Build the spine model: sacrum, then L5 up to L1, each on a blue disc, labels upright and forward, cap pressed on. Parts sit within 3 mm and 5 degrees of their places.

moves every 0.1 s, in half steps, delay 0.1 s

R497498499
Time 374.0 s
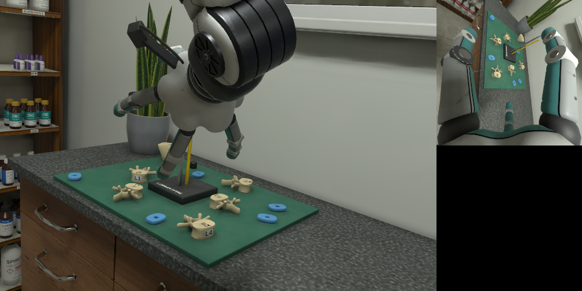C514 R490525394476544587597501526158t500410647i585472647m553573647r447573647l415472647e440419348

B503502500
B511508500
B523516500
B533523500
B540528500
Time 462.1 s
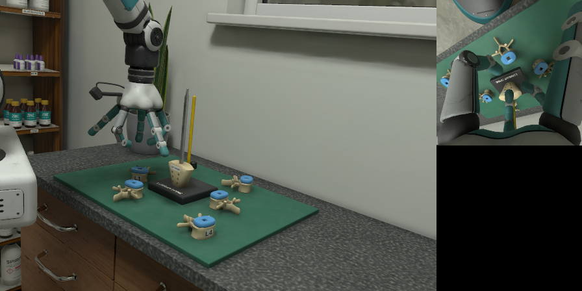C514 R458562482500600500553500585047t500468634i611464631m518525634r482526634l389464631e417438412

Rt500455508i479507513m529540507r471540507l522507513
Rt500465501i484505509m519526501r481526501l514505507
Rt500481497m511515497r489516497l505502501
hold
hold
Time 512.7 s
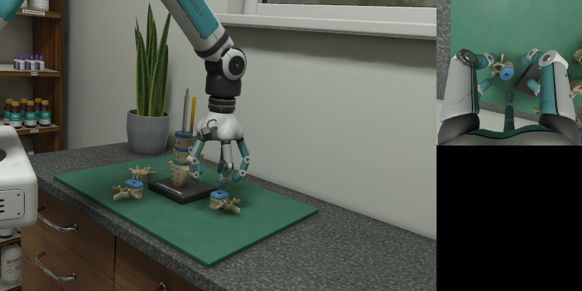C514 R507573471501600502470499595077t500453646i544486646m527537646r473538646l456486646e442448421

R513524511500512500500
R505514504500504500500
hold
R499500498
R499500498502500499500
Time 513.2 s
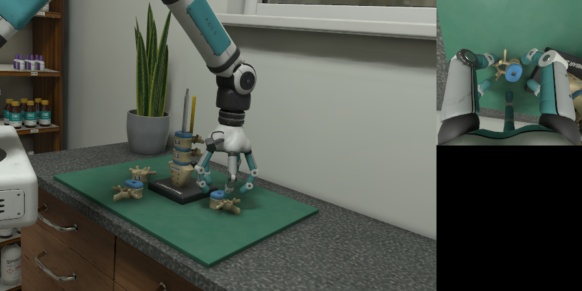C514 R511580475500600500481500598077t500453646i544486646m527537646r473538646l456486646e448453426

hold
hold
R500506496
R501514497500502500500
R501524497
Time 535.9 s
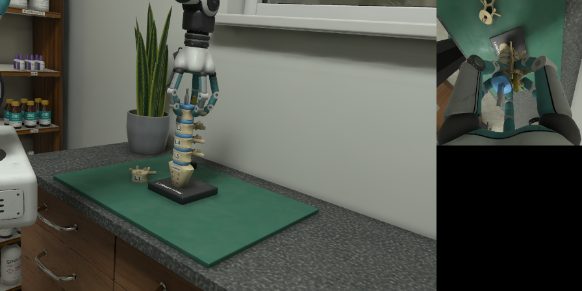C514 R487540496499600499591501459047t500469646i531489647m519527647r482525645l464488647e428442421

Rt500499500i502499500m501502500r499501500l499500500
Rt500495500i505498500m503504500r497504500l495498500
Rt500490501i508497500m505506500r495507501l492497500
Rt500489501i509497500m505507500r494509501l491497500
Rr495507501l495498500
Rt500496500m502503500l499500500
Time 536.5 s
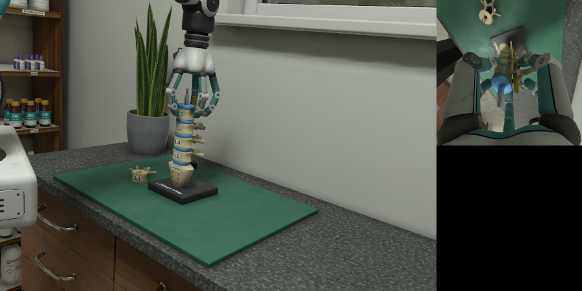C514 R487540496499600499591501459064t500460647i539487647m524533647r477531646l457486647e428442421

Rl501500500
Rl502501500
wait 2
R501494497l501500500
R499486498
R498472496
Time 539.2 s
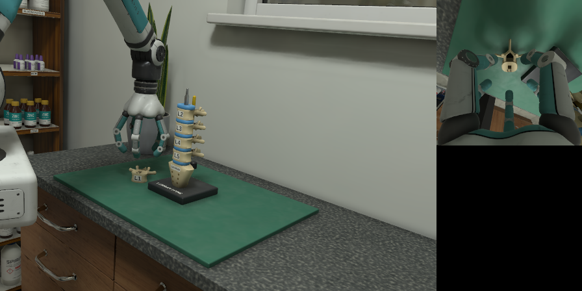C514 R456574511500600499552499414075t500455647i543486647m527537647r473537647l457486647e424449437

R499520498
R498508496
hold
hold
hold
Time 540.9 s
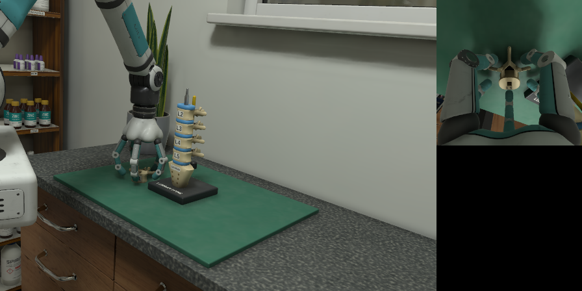C514 R457588511500600500551500414074t500455647i543486647m527536647r474536647l457486647e427454444

Rt500510500i490503500m493491500r506492500l510503500
Rt500511500i489504500m493491500r507491500l511504500
Rt500511500i489504500m493491500r507490500l511504500
Rt500499500i499500499m493491500r500500499l511504500
Rt500498499m496495499l505502499
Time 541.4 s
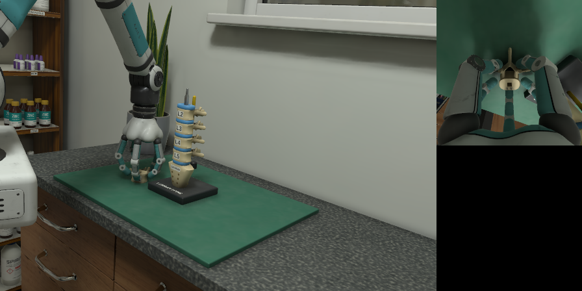C514 R457588511500600500551500414049t500468648i531490648m518524647r479529648l472491647e427454444

Rt500505498i494502498m498497498r504495498l501500499
Rt500510497i488505496m496495496r507491497l505502497
Rt500511498i487505496m494493496r508489497l508503497
Rt500509498m494492496l508503497
hold
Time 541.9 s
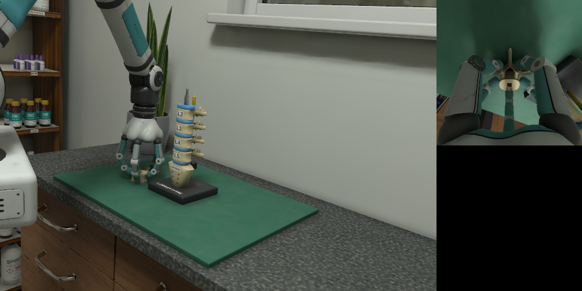C514 R457588511500600500551500414048t500469647i530490647m517523647r479529647l474492646e427454444

hold
R501494497
R499488498
R499472498
R500456496500502500500
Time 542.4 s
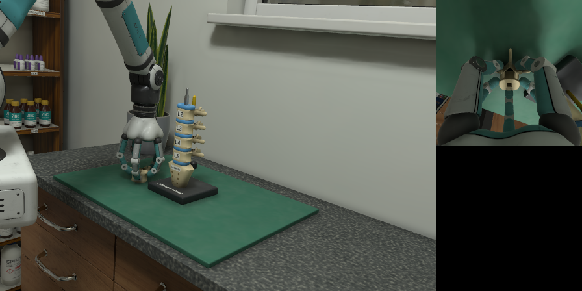C514 R457587511500600500551500414048t500469647i530490647m517523647r479529648l474492647e427454443

R502432495500504500500
R504414495500506500500
R506400495501510502500
R511392490501514502500
R516390487500516500500
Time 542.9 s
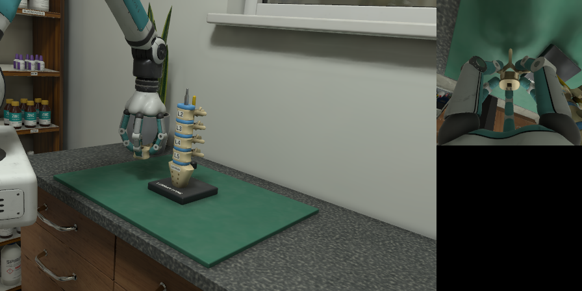C514 R458568511500600500547500411048t500469647i530490647m517523647r479529648l474492647e423447434

R519390485500518500500
R526392484500518500500
R530394480500520500500i490504497l508504496
R535396477500522500500
R541400474502522499500
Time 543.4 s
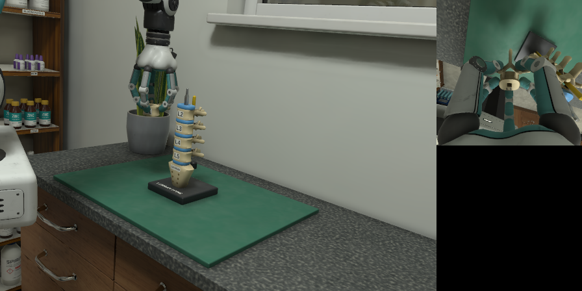C514 R464538507500600501531501405048t500469647i530490647m517523647r479529648l474492647e420441421

R550408470502526499500
R557420466500528500500
R558444465501528502500
R557466466502528499500
R548490471502524499500
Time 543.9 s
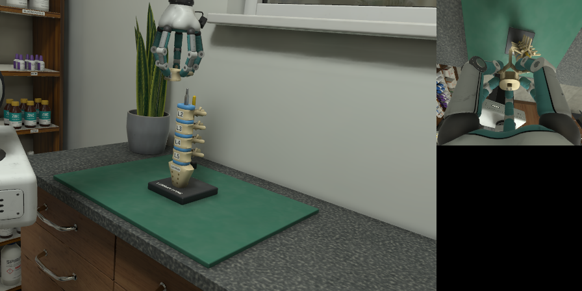C514 R479516499500600503504503400048t500469647i530491648m517523647r479529648l474492646e421439415

R534506478500516500500
R519514485500508500500
R507512492
R502508495499502498500
hold
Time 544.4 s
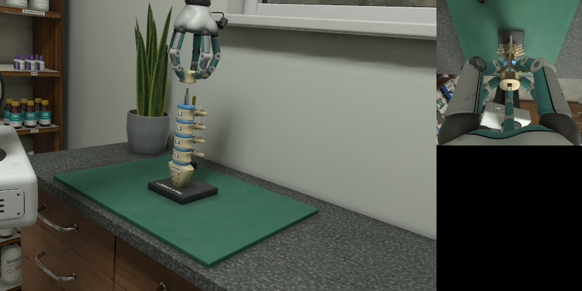C514 R486517495500600503493503400048t500469647i530491648m517523647r479529648l474492646e422439415

hold
hold
R499502498498498501500
R500506500495498503500
R501508502493500504500
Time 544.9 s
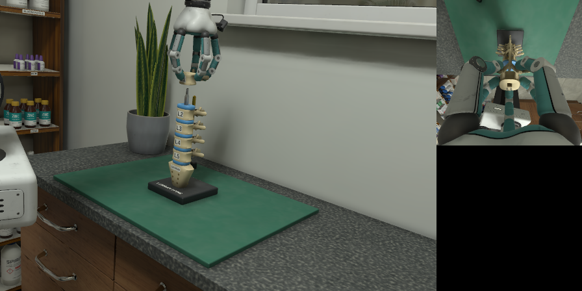C514 R486519496500600501494501400048t500469647i530491648m517523647r479529648l474492646e424440416

R502508499493500504500
R501504497i491504497m493492496r509489495l507504497
hold
hold
hold
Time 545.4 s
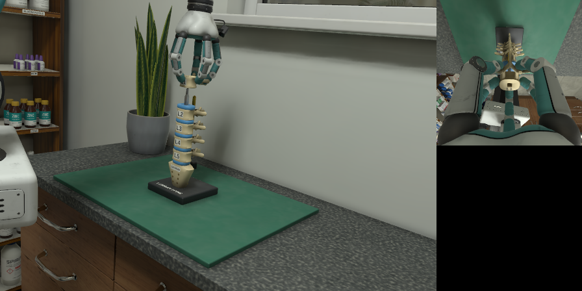C514 R487520496498600497494497400048t500469647i530491648m517524647r479529648l474492646e425441418

hold
R499500498
R499502498
R499506498
R498510496499502498500
R498516496
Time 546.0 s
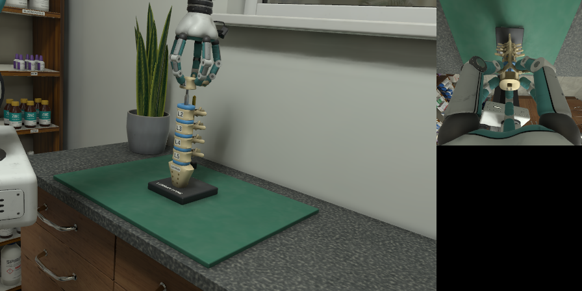C514 R487521496498600497493497400048t500469647i530491648m517524647r479529648l474492646e425441419

R498522496500500500500
R501528497
R501530497
R498526496
R498518496
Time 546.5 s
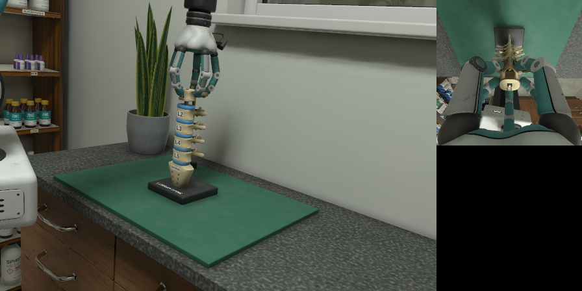C514 R487529496499600497493497400048t500469647i530491648m517524647r479529648l474492646e426441420

R498510496
R500504496
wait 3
Rt500504498i495502498m497496498r505495498l504503498
Rt500499500i499500500m500499500r500499500l501500500
Ri501500500m500501500r500501500l499500500
Ri501500500m500501500l499500500
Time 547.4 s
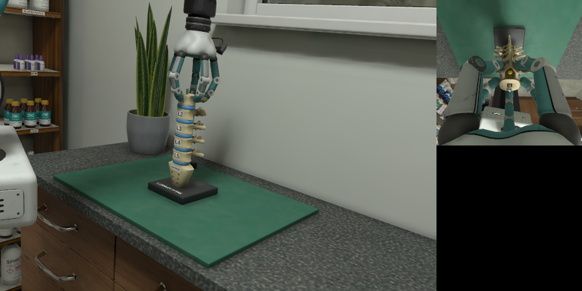C514 R487531496499600497493497400050t500468647i531490648m517524647r478530648l473492647e427442420

Rt500499500m500501500r500501500l499500500
Ri501500500m501501500r499501500l499500500
Rt500495500i505499500m503504500r497503500l495498500
Rt500493499i507498499m505507499r496505499l491497500
R499498498t500491499i508497499m507508499r495506499l489496500
Rt500492500i508497499m506508500r496506499l489496500
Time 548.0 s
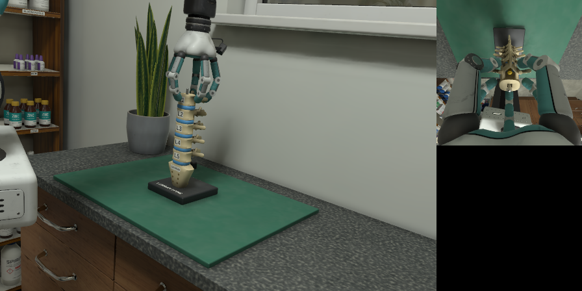C514 R487531496499600497493497400062t500462647i536489647m521530647r475534647l466489647e427442420

Rt500495500m504505500r498503499
hold
Ri501499500r501499500
Rr501498500
hold
Rr501499500
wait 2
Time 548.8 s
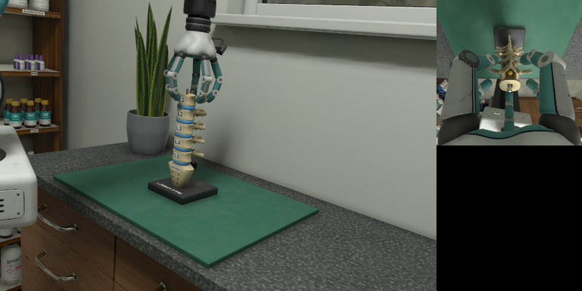C514 R487531496499600497493497400073t500455647i543486647m526536647r473536647l457486647e427442420

R498492496
R498486496
R498470501502500499500
R500456509504498498500t500502500i498501500m499498500r501499500l502501500
R500446522510496493500t500506500i495502500m497496500r503496500l505502500
R502446538516494487500t500509500i491503500m495493500r505493500l508503500
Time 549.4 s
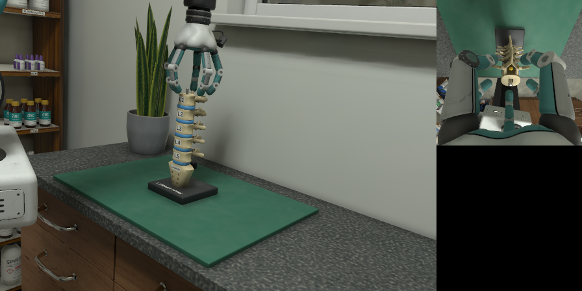C514 R487525497499600498493498400073t500456647i542486647m526536647r474536647l458486647e426441420

R502456555523492483500t500510500i490503500m494491500r506491500l510503500
R504476568527490479500t500510500i489503500m493491500r507491500l511503500
R504508572526488480500t500505500i494502500m496494500r506491500l510503500
R505536574521488484500t500505500i494502500m497496500r503496500l505502500
R507562573513488491500t500501499i498501499m499499499l501500499
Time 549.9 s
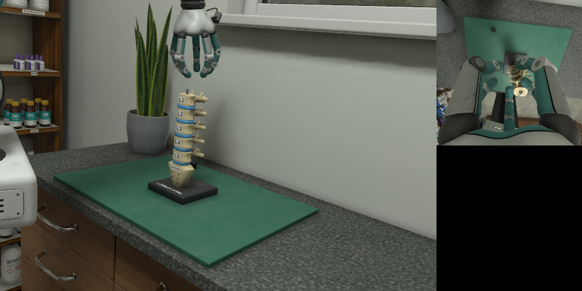C514 R488518514514597519503518402045t500470647i529490647m518525647r482525647l471490647e423440419

R507576569505488497500t500507498i491503497m495493497r504494497l507502497
R506588563495490503500t500502500i498501500m499499500r501499500l502500500
R505594556488492506500t500502500i496501499m498497499r503496499l504501499
R504598550485492510500t500507497i489503495m494491495r507490495l511504495
R503600546481492512500t500499501i501500501m500501501r499501501l499500501
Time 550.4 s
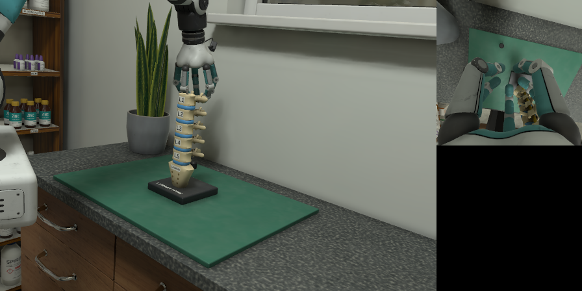C514 R489542535512597519513517402034t500474646i523492646m515520645r486520646l477492645e433454440

R504600543480494513500m502503502
R503602541480494510500t500496502i507498503r496506503
R502600535486494507500
R502596530491494505500
R500582522496496505500
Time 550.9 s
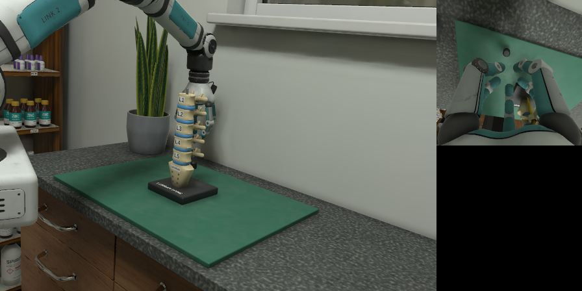C514 R490570546502600502518502402036t500474647i525492647m515521646r485521647l475492647e442478460

R499564516
R499540507500500500500
R499522503
R499508498500500500500
hold
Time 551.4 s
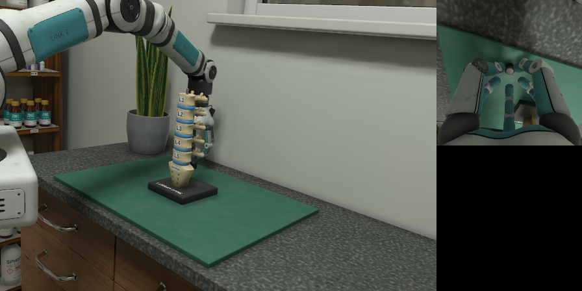C514 R490583549500600500520500402036t500474647i525492647m515521646r485521647l475492647e444487464

R501496497
hold
hold
R501504497
R501512497
R501518497
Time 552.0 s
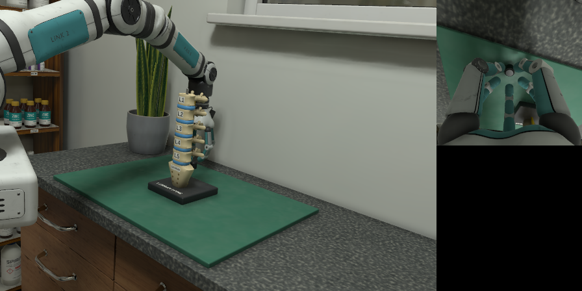C514 R491585549500600500520500402036t500474647i525492647m515521646r485521647l475492647e444488465

R500522496
R500518496
R498508496
R499500498
hold
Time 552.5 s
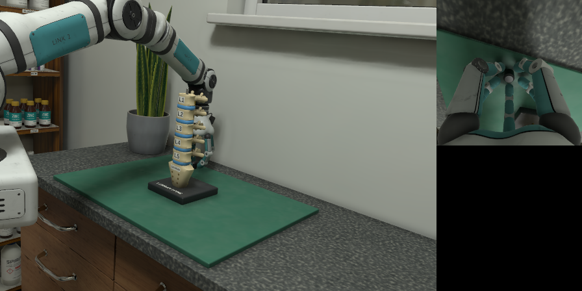C514 R491589549500600500520500402036t500474647i525492647m515521646r485521647l475492647e445490465

hold
Rt500502500i498501500m500499500r501499500l502501500
Rt500506500i495502500m498497500r503496500l505502500
Rt500509500i492503500m495494500r505493500l508503500
Rt500510500i490503500m494492500r506491500l510503500
Rt500508500i489503500m493491500r507490500l511503500
Rt500506500i494502500m497496500r503495500l506502500
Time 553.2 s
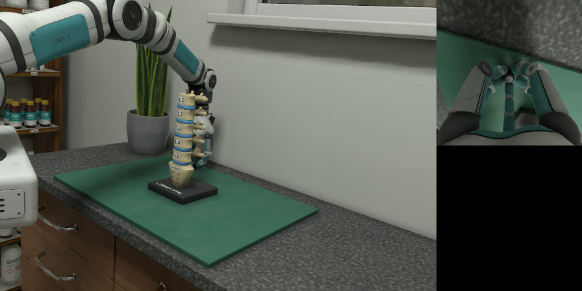C514 R491589549500600500520500402022t500482647i518494647m512516647r489516647l482494647e445490466

Rt500504498i496501497m498497498r503496497l505502497
Rt500509495i489504492m494491493r507490492l512504492
Rt500513491i482506487m489485488r511484487l518506487
Rt500513491i481506488m489485488r512483487l519506487
Rt500513492i482505489r512484488l518506488
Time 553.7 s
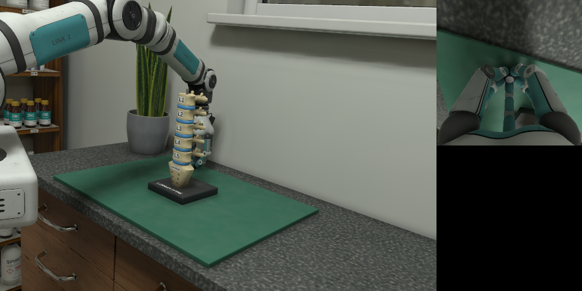C514 R491589550500600500520500402017t500485647i515495647m510514647r490514647l485495647e445490466

Rm489486490
hold
hold
R498494496
R498486496
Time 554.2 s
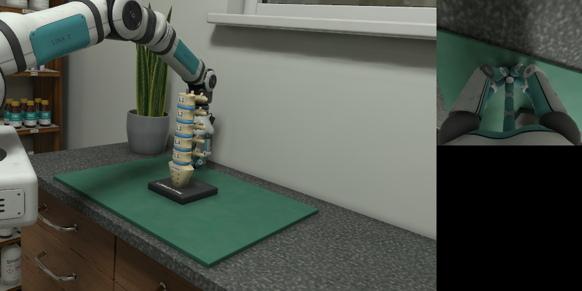C514 R491589549500600500520500402017t500485646i515495646m510514646r490514647l485495647e445490465

R498470496502500499500
R500452496
R498432492505502497500
R497414486509504495500
R495402478515504490500
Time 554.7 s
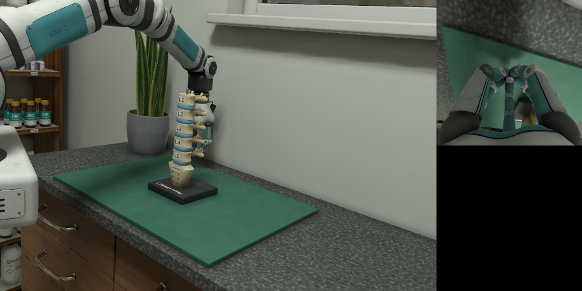C514 R491577549502600503519502402017t500485646i515495646m510514646r490514647l485495647e443483463

R496398471520504487500
R493396461524504485500
R494400454526504484500
R493404447524504485500t500512493i483506489
R492408441519506488500
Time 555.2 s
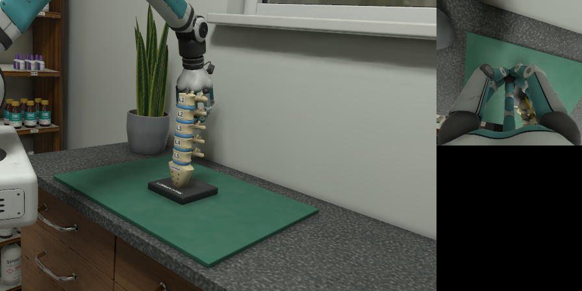C514 R490550540515596523516521404017t500485646i515495646m510514646r490514647l485495647e434457444

R491412435510506493500
R491416430504504498500
R490422424498506501500
R490428420492506506500
R490436415484506513500i483506490m488486489
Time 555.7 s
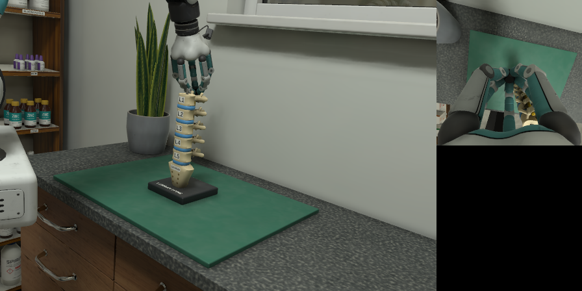C514 R487528522520594528512526404017t500485646i515495646m510514646r490514647l485495647e423442423

R490446413475506517500
R492462412470506520500
R492480416469506523500
R493494431476506519500
R494506449482504514500
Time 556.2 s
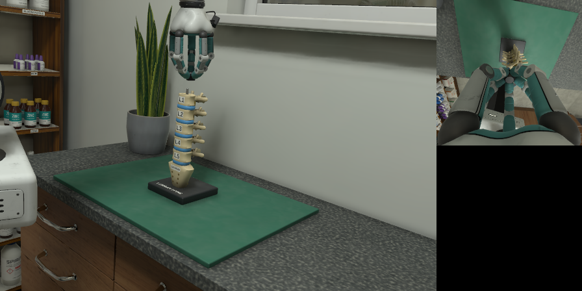C514 R485518499505600506504506400017t500485646i515496646m510514646r490514647l485495647e421439415

R495510469489502508500
R497510486
R499506494
R500502496
hold
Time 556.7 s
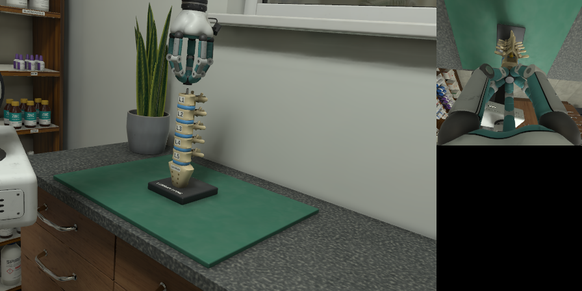C514 R484520493500600499503499400017t500485646i515496646m510514646r490514647l485495647e422439415

hold
R501500497
R501504497
R501508497502500499500
R501510497
R498508496
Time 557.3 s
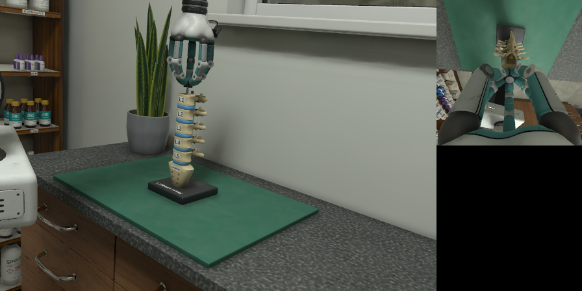C514 R485522493500600500503500400017t500485646i515496646m510514646r490514647l485495647e422439415

R498508496
R498508496
R501506497
R500504496
R498502496t500512494r513484488l517507489
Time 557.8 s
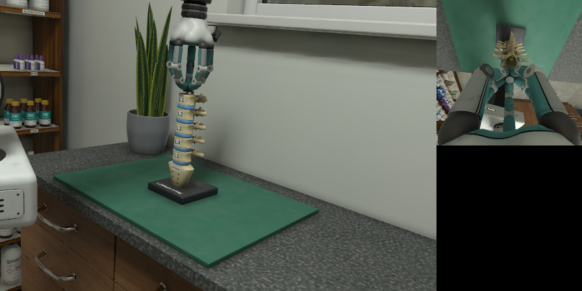C514 R485524493500600500503500400017t500485646i515496646m510514646r490514647l485495647e423439415

hold
R499500498
hold
hold
R500500496t500515491i479507487m485483486r515481484l521508486
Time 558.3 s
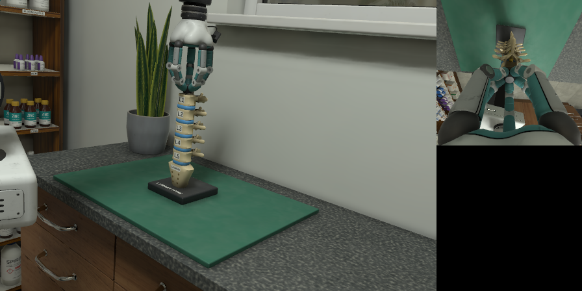C514 R484525494500600500503500400017t500485647i515496646m510514646r490514647l485496647e423439415

R500502496t500523484i469510476m479475476r521472473l531511475
R500506496t500526481i466511471m477472471r523470468l535512470
R498510496
R498514496t500525482m477472471r524470469
R500518496
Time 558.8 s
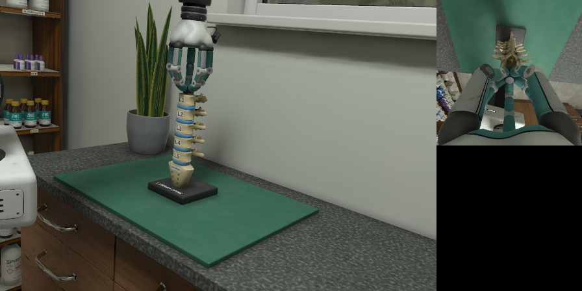C514 R484525493501600500503500400015t500486646i514496646m510514645r490513646l486496646e423439415

R501522497
R499526498i466511471m479471472r522470470l535511470
R501528497
R501528497
hold
hold
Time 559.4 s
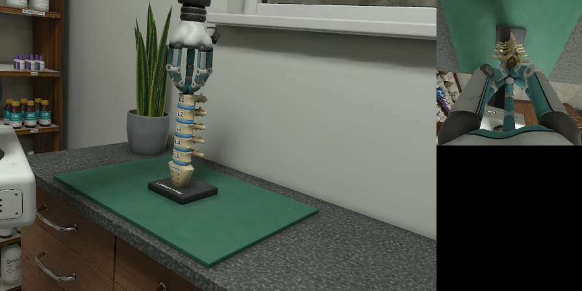C514 R484526493501600501503501400015t500486646i514496645m510513645r490513646l486496646e423439416

R501526497
R501520497
R501514497
R501508497
R500500496
R500494496
R500490496
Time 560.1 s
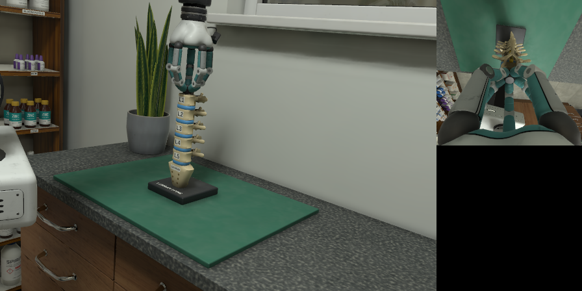C514 R484526493500600500503500400015t500486646i514496646m510513645r490513646l486496646e423440415

R500488496t500521486i471509478m482476479r519475478l529509478
R500486496
Rt500523484i468510475m480473476r521472474l532510474
Rt500526482i465511471m479471472r522470470l535511470
Rt500526481i465511470
R498498496
hold
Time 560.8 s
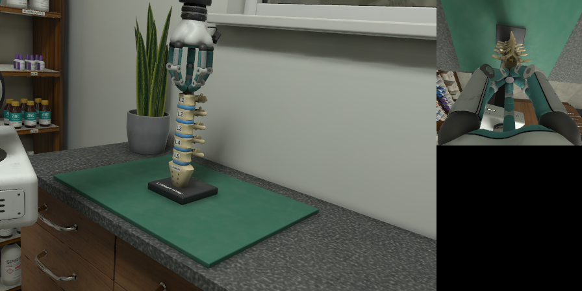C514 R484525493500600500503500400015t500486646i514496646m510513646r490513646l486495646e422439415

hold
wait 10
Rt500515491i479507486m487482487r514481486l521507486
R500490496t500501499i498501499m499498499r502498499l502501499
R500488496t500499500i501500500m500501500r500501500l499500500
hold
